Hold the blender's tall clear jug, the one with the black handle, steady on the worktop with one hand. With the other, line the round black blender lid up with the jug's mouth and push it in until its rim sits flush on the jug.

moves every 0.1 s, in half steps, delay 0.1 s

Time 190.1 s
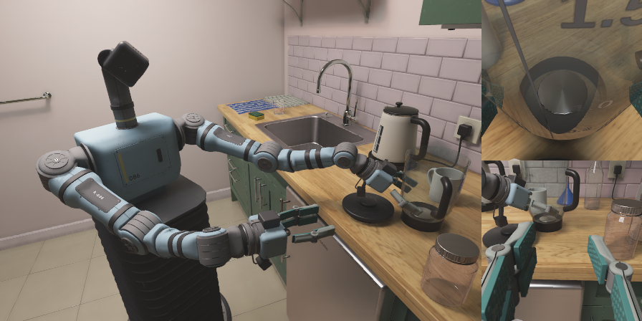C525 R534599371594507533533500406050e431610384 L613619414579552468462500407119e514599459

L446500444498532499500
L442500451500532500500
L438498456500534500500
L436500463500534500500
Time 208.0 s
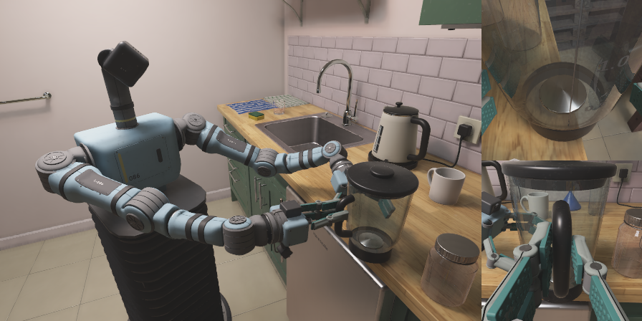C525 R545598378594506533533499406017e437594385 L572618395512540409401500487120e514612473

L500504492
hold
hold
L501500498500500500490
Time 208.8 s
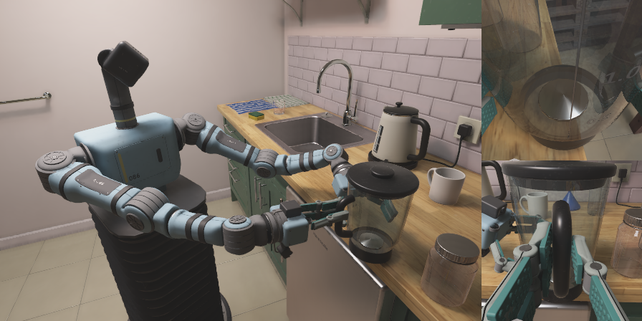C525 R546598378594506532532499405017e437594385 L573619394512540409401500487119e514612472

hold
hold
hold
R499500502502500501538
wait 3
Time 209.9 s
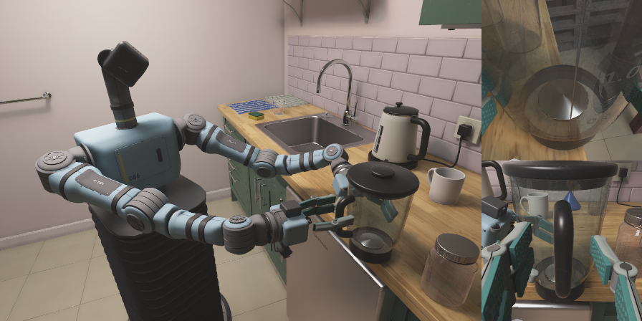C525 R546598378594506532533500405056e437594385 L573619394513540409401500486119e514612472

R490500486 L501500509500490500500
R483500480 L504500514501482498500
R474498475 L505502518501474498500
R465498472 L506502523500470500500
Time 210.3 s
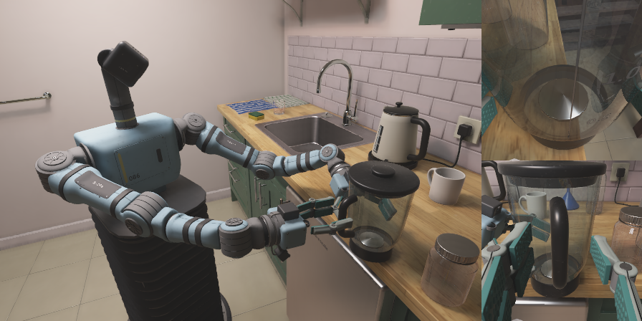C525 R543598374594506532532500405056e435599384 L573619396523541411403500475119e511617476

R457500470 L505502525500468500500
R452502473 L505502525501466498500
R454502479 L505502525501466498500
R462502486 L505502525501466498500
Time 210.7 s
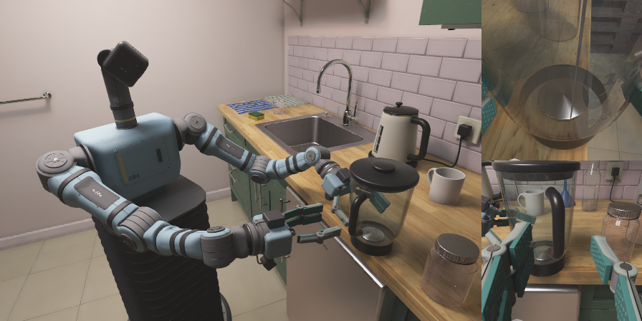C525 R533598368594507532532500405056e430610382 L574619401545540420413500451119e507624481

R473500494501498498500 L505502525502466501500
R482500497 L504502522502464501500
R490500497 L502500520501464498500
L502500521500464500500
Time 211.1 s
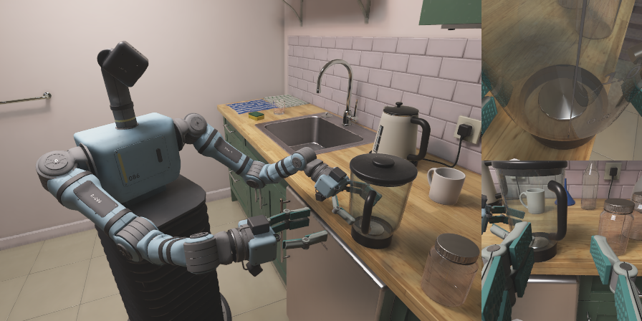C525 R528598366594506533533500405056e428613382 L575619406566540436430500428119e502630479

L500500521500466500500
R499498502 L498500518500466500500
L498500518502464501500
L497500518500464500500
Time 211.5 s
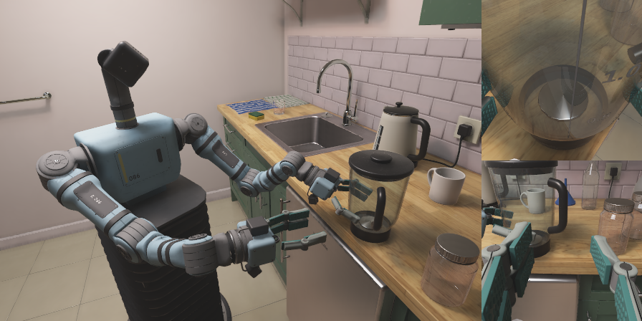C525 R528598366594506533533500406056e428613382 L575619410580540456452500412119e497633470

L497500518500464500500
L497500518500464500500
L497500518502464501500
R499500502 L495500517500464500500
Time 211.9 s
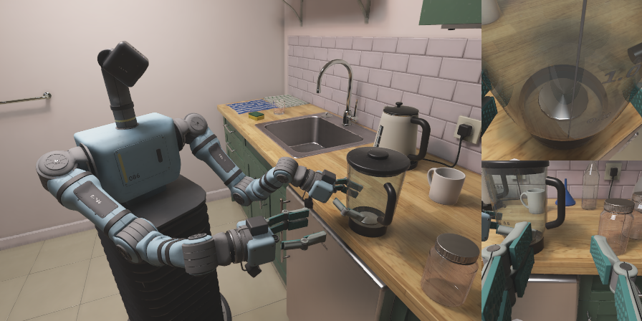C525 R528598366594506533533500406056e428613382 L575619414589540477475500403119e493634462

L495500517500466500500
L495500517499466502500
L495500515499464502500
L495500515500464500500
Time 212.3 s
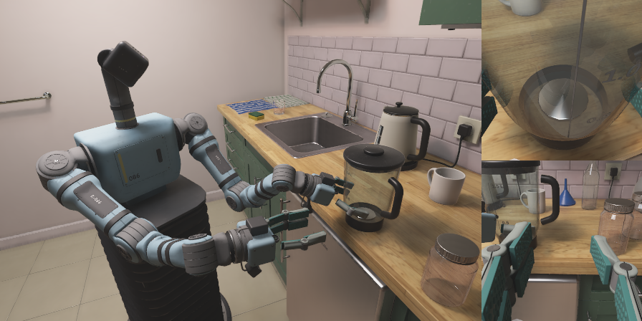C525 R528598366594506533533500406056e428613382 L574619418591540506507499400119e488630449

L495500515500470500500
L496500513499474502500
L497500510499480502500
L498500506500488500500
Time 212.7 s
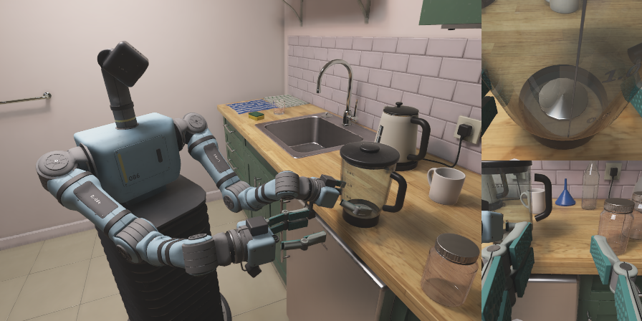C525 R528598366594506533533500406056e428613382 L573619421588540527530499404119e488625443

L499500504500494500510
hold
hold
hold
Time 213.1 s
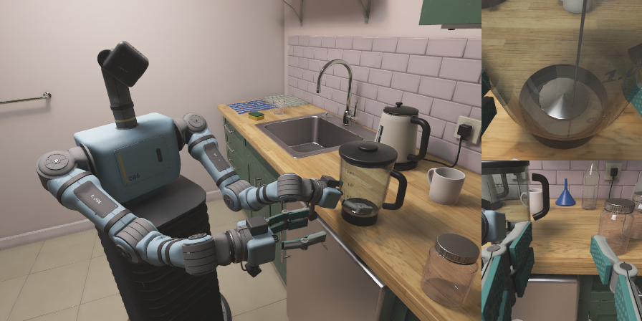C525 R528598366594506533533500406056e428613382 L573619421586540530534499406120e488625443

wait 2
L494498498
L489494496
L476488495500502500500
L471486493500506500500
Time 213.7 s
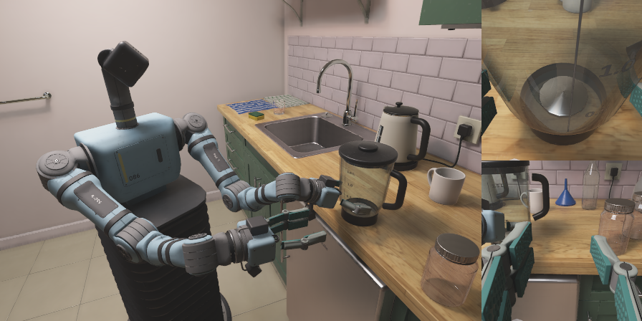C525 R528598366594506533533500406056e428613382 L571618421587540530533499406120e486625442

L473490498501518498500
L481494507501528496500
L490498513502532494500
L497500516502534494500
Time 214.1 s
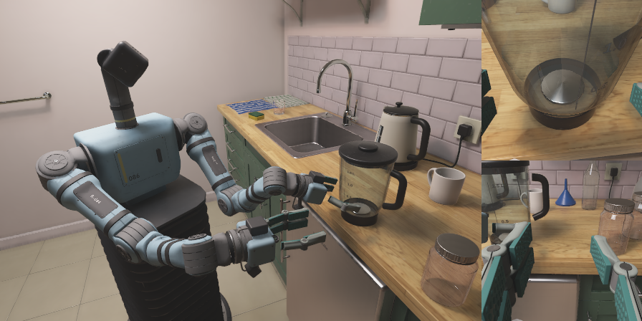C525 R527598366594506533533500406056e428613382 L566616421591538513515499401120e482633448

L499500516501536496500
L499500516499536496500
L502500515500534494500
L502500515500534494500
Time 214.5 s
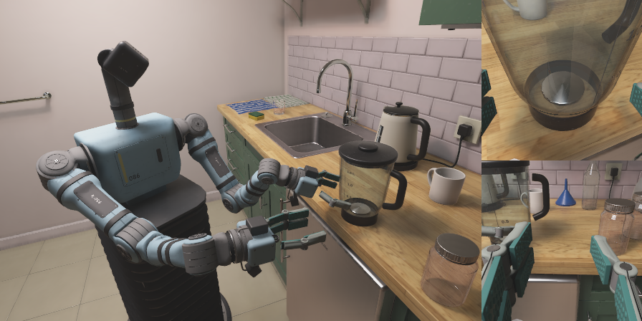C525 R528598366594506533533500406056e428613382 L566616425593534489488500401120e486639464

L503500516499536496500
L503500518499538496500
L503500518499536496500
L505500516499536497500
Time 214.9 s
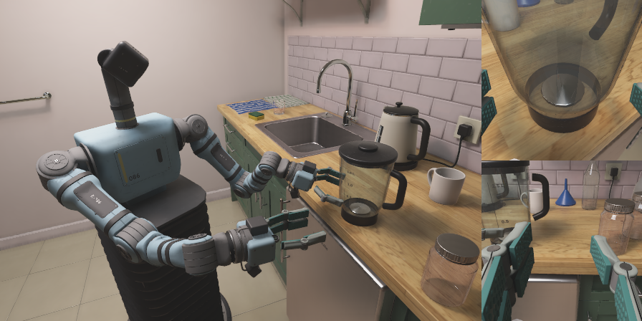C525 R528598366594506533533500406056e428613382 L566616428589531467465500406120e492639483

L506500514497536497500
L505500516497536497500
L506500514499532497500
L505498512498526499500
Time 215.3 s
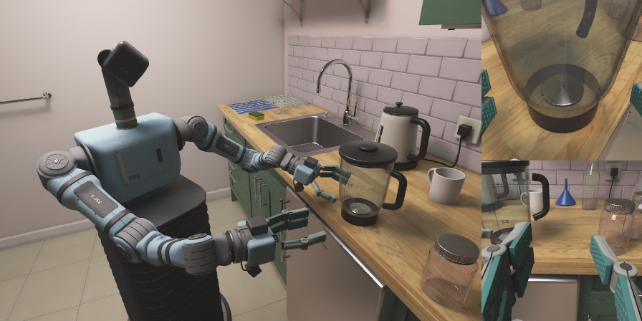C525 R528598367594506533533500406056e428613382 L568617431577528443440500420120e501623515

L504498508498516499500
L503498503500510500500
hold
hold
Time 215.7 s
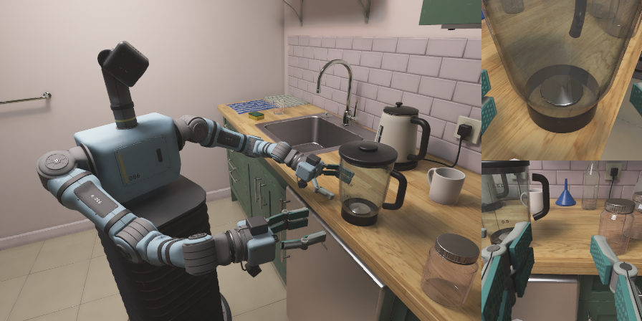C525 R528598366594506533533500406056e428613382 L568616432572527436433500425120e502615522

L499500502
hold
hold
L506502495
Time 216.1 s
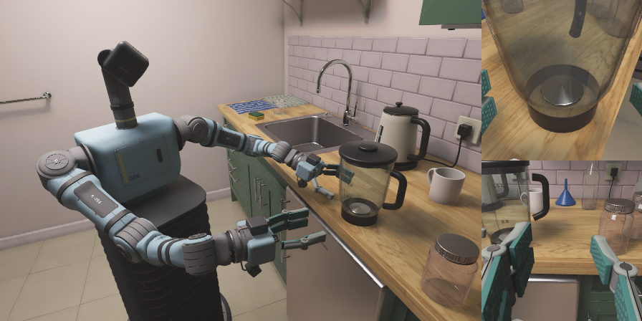C525 R528598366594506533533500406056e428613382 L568616432572528436433500425120e502615522

L512504489
L520506483
L526510479
L521508479
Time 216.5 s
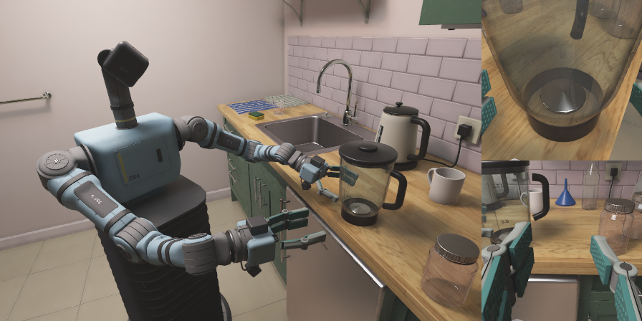C525 R528598366594506533533500406056e428613382 L572618429572528436433500425120e502621515

L515506484
L510504488499500497500
L504502493
L503500499500500500500
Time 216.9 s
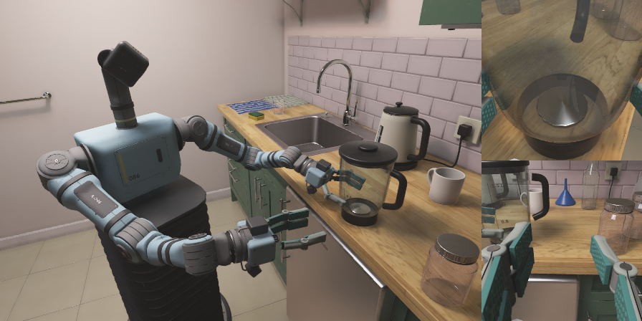C525 R528598366594506533533500406056e428613382 L575619426572527436433500426120e502624510

hold
hold
L498498499500500500491
hold
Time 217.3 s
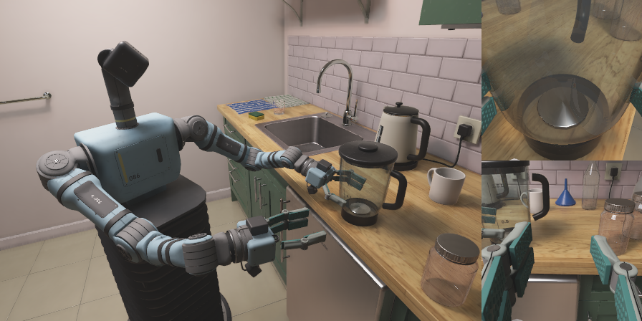C525 R528598366594506533533500406056e428613382 L575619426572527436433500426120e502625510

hold
hold
hold
hold
L501500504500496500490
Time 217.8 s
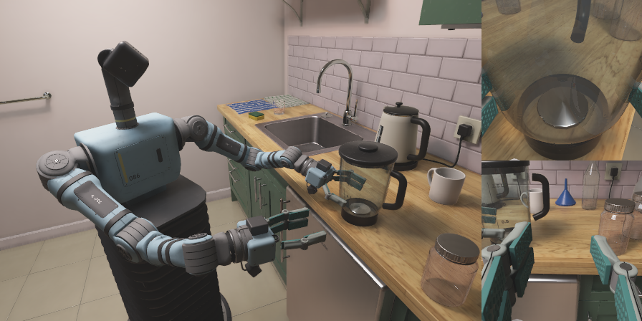C525 R528598366594506533533500406056e428613382 L575619426572527436433500426118e502625510

L499500510500492500500
L498500518500486500500
L500500527500480500500
L499500537500472500500
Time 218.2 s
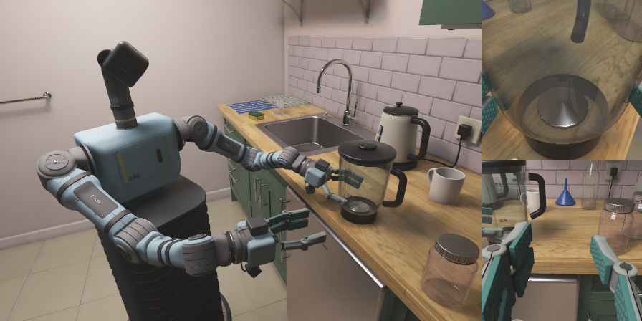C525 R528598366594506533533500406056e428613382 L575619430578527444442500419118e501626510

L499500544500466500500
L500500548500464500500
L500500548500464500500
L500500546500464500500
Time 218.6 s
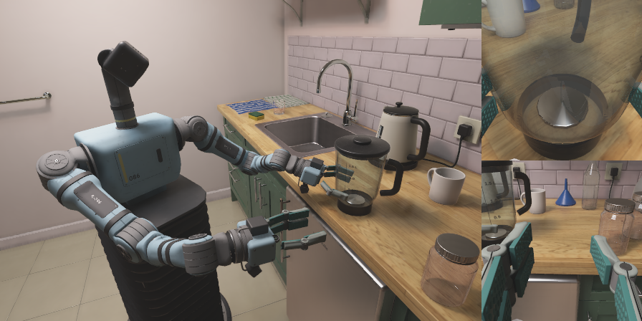C525 R528598366594506533533500406056e428613382 L575619439589527463462500407118e499628508

L498500546500464500500
L498500547500462500500
L500500548502462501500
L500500548500464500500
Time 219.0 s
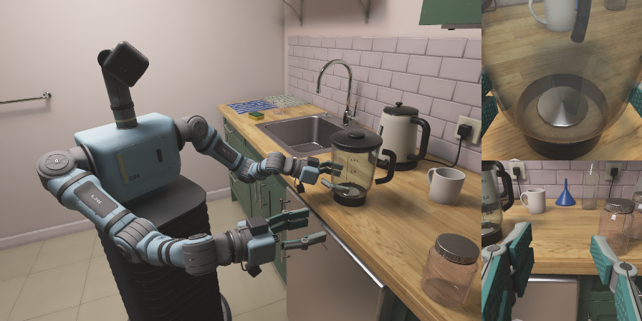C525 R528598366594506533533500406056e428613382 L575619450596527493493500400117e495635500

L499500550500462500500
L497500551500462500500
L496498553499462502500
L496498553499462502500
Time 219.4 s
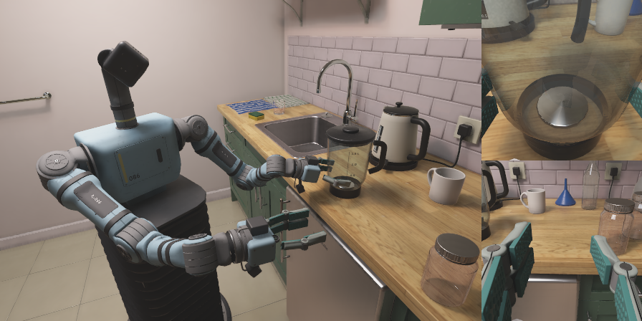C525 R528598366594506533533500406056e428613382 L574619461594526520521499402117e494637492

L496498553499462502500
L493500556500462500500
L492500554500464500500
L491498556500464500500
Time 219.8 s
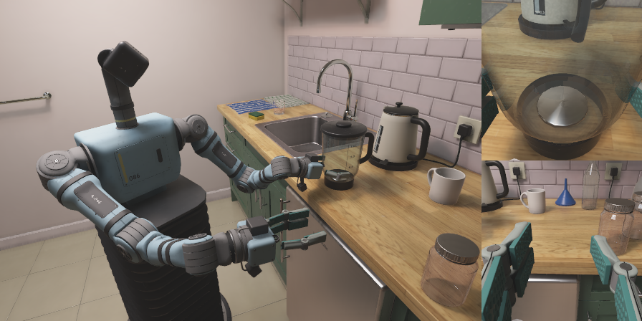C525 R528598366594506533533500406056e428613382 L573619471586527543544499410117e495637489

L492498558499464502500
L494498559499464502500
L492498558502464501500
L493498550502470501500
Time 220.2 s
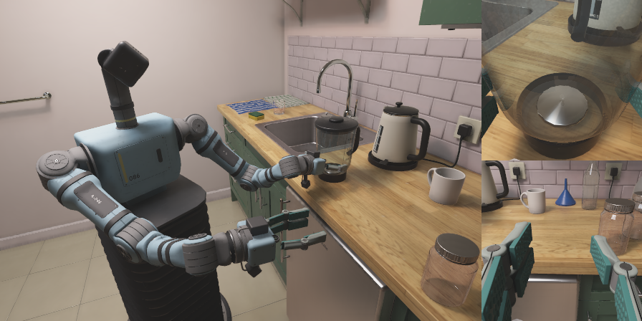C525 R528598366594506533533500406056e428613382 L572619485569528567570499428117e499633487

L493498542502474501500
L495498530502482501500
L497498518500490500510
L498498508
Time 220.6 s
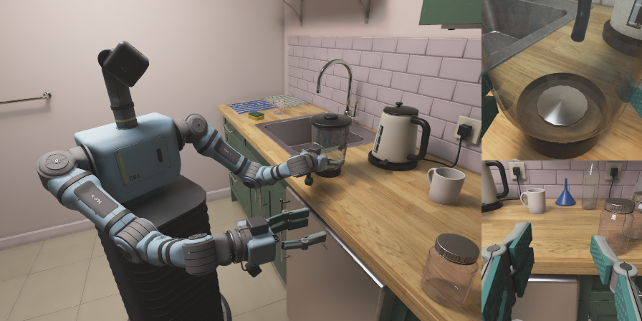C525 R528598366594506533533500406056e428613382 L571619492559528576579499439117e501631488

hold
hold
L495498494
L489496488
L480492477
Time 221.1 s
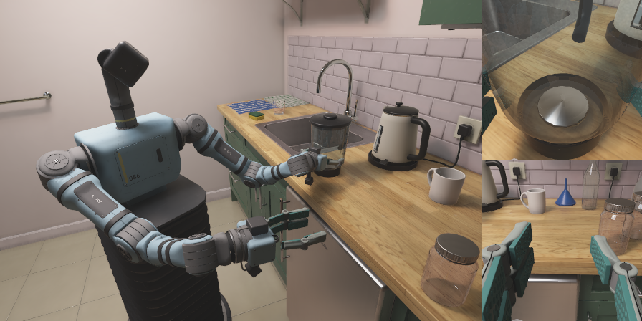C525 R528598366594506533533500406056e428613382 L570619492558528576580499439120e501631487

L473486464
L466482454
L462480448
L463482451
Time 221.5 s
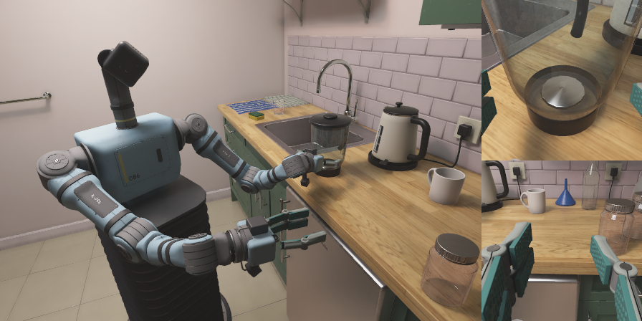C525 R528598366594506533533500406056e428613382 L564616483559528576579499439120e497634476

L469486459
L479490473
L488494484
L495498494
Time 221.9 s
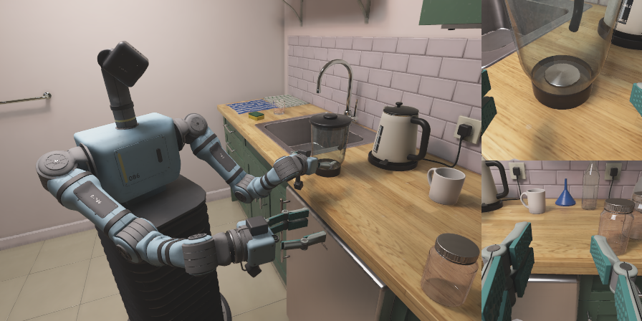C525 R528598366594506533533500406056e428613382 L558613476559528576579499439120e494635468

hold
hold
L498498499
hold
hold
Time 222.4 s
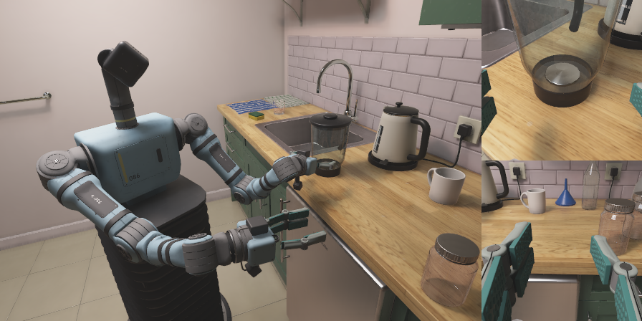C525 R528598366594506533533500406056e428613382 L558613475558528576580499439120e494635467

L500500500
hold
hold
hold
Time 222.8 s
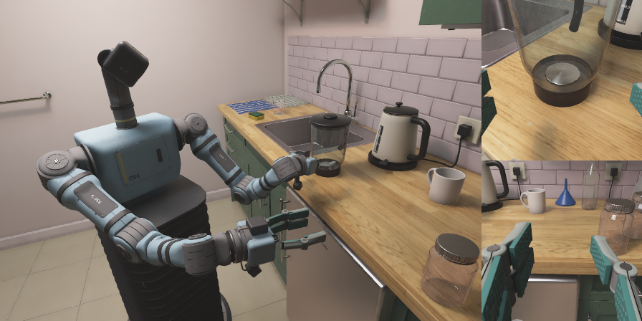C525 R528598366594506533533500406056e428613382 L558613475558528576580499439120e494635467

hold
hold
hold
hold
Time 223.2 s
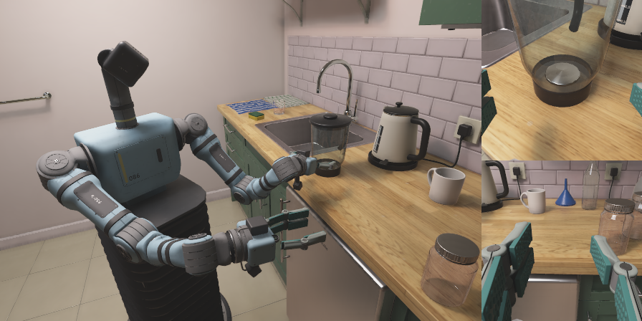C525 R528598366594506533533500406056e428613382 L558613475558528576580499439120e494635467

done
